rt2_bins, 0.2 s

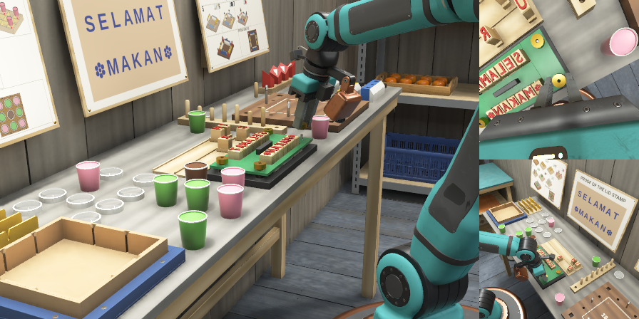R 374 -218 73, 28 -12 -95, -37 -93 0, 25. Camera -34 1165 455, 36 -88 -31, -93 -38 -1

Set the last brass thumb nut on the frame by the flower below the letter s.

0 128 129 122 128 128 126 220
